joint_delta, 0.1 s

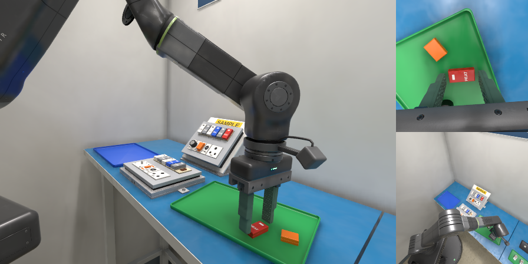R joints 60 53 68 0 59 63, 299 -555 28, 0 0 -100, -84 55 0, 50. Torso joints 453. Camera -59 -587 248, 90 40 -17, 41 -91 4

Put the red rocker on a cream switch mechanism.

R501505505503488497500
